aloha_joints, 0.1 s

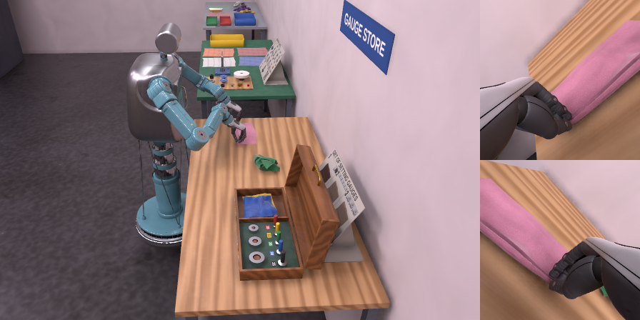R joints 48 34 -66 118 18 -87 67, 456 -112 26, 0 0 -100, 100 4 0, 0, tips 14 38 124, 23 53 126, 6 53 125. L joints 45 34 -64 120 15 -91 70, 445 120 26, 0 0 -100, -100 -4 0, 0, tips 15 -37 124, 23 -49 125, 7 -53 124. Torso joints 329. Base. Camera 384 -2092 1143, 3 84 -53, 100 -4 0
[0.782, 0.587, -1.125, 2.095, 0.257, -1.591, 1.221, 0.00, 0.015, -0.037, 0.124, 0.023, -0.049, 0.125, 0.007, -0.053, 0.124, 0.837, 0.590, -1.160, 2.052, 0.314, -1.511, 1.168, 0.00, 0.014, 0.038, 0.124, 0.023, 0.053, 0.126, 0.006, 0.053, 0.125, 0.329, 0.000, 0.000, 0.000]

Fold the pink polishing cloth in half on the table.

[0.782, 0.587, -1.125, 2.095, 0.257, -1.591, 1.220, 0.22, 0.016, -0.029, 0.124, 0.024, -0.067, 0.125, 0.006, -0.067, 0.125, 0.837, 0.591, -1.159, 2.052, 0.314, -1.510, 1.167, 0.22, 0.016, 0.028, 0.124, 0.023, 0.065, 0.125, 0.007, 0.066, 0.125, 0.329, 0.000, 0.000, 0.000]
